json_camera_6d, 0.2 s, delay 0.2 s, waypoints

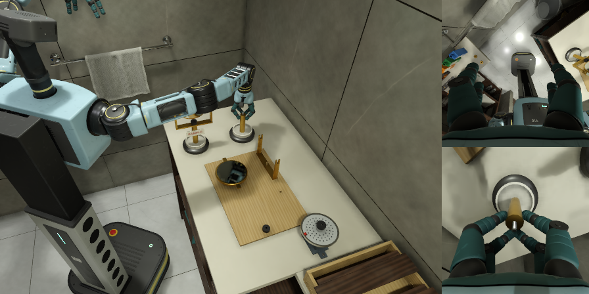R 101 -146 1400, 1 72 69, -98 -12 14, 19, tips 18 -18 130, 19 17 130, -19 4 130, -19 -7 130. L -540 -545 1235, 1 71 70, 94 22 -24, 112, tips 19 66 131, 19 -66 131, -19 -66 131, -19 66 131. Base. Camera 986, -1 -71 -70
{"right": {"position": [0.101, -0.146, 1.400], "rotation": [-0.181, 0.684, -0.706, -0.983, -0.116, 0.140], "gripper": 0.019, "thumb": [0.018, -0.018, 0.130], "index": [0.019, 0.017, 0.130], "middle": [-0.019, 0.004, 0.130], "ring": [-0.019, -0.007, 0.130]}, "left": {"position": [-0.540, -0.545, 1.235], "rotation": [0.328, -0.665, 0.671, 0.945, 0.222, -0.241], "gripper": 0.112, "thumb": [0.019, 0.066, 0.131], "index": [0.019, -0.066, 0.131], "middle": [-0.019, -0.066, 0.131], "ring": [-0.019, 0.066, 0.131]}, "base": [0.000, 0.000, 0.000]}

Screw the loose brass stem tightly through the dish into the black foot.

{"right": {"position": [0.100, -0.150, 1.398], "rotation": [-0.016, 0.699, -0.715, -1.000, -0.004, 0.019], "gripper": 0.038, "thumb": [0.018, -0.029, 0.131], "index": [0.019, 0.027, 0.131], "middle": [-0.019, 0.023, 0.131], "ring": [-0.019, -0.022, 0.131]}, "left": {"position": [-0.537, -0.545, 1.237], "rotation": [0.328, -0.665, 0.671, 0.945, 0.222, -0.241], "gripper": 0.112, "thumb": [0.019, 0.066, 0.131], "index": [0.019, -0.066, 0.131], "middle": [-0.019, -0.066, 0.131], "ring": [-0.019, 0.066, 0.131]}, "base": [0.000, 0.000, 0.000]}
